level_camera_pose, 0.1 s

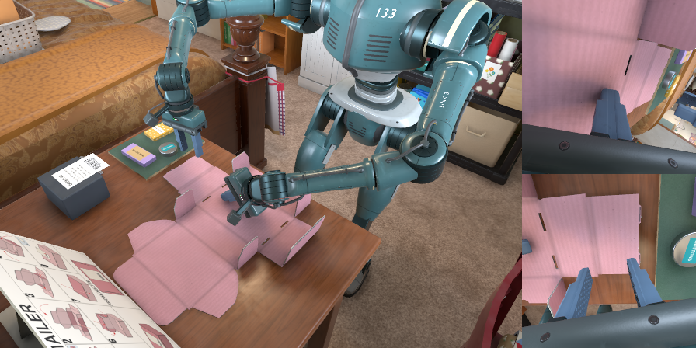R -183 644 790, 9 100 -4, -83 10 55, 44. L -84 708 678, -56 66 51, -49 -75 44, 0. Base. Camera 724, 0 68 73, 100 0 0
R454661447509600496417510555044 L479677420444566551451425544000 B500500500

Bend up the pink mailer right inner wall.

R448668449508600495425509566044 L479680420445567550450426545000
